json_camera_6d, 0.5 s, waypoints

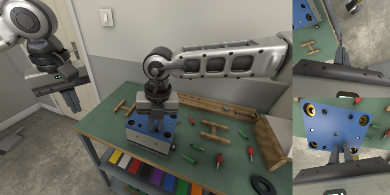R 29 93 387, 0 80 60, 100 0 -1, 15. L -198 28 336, 0 80 60, -82 34 -45, 0. Base. Head 11 36. Camera 444, 0 -80 -60
{"right": {"position": [0.029, 0.093, 0.387], "rotation": [0.012, -0.597, 0.802, 1.000, 0.004, -0.012], "gripper": 0.015}, "left": {"position": [-0.198, 0.028, 0.336], "rotation": [0.566, 0.494, -0.660, -0.825, 0.342, -0.451], "gripper": 0.000}, "base": [0.000, 0.000, 0.000], "head": [0.193, 0.637]}

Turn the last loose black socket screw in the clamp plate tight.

{"right": {"position": [0.040, 0.096, 0.383], "rotation": [-0.173, -0.586, 0.792, 0.985, -0.104, 0.139], "gripper": 0.015}, "left": {"position": [-0.198, 0.029, 0.335], "rotation": [0.566, 0.494, -0.660, -0.825, 0.342, -0.451], "gripper": 0.005}, "base": [0.000, 0.000, 0.000], "head": [0.191, 0.637]}
